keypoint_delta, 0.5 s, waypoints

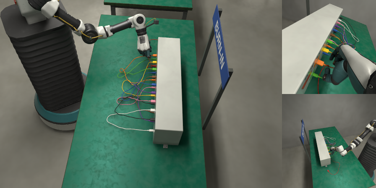R 98 1221 1158, 36 93 -1, -6 1 -100, 15, tips 17 26 106, 17 68 108, 6 43 74, -10 41 64, -21 39 59. Base. Camera 1344, 3 82 57, 100 -3 0

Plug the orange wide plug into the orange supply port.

R486502502510496502509495493t500500501i500500500m500500500r500499501l500501501
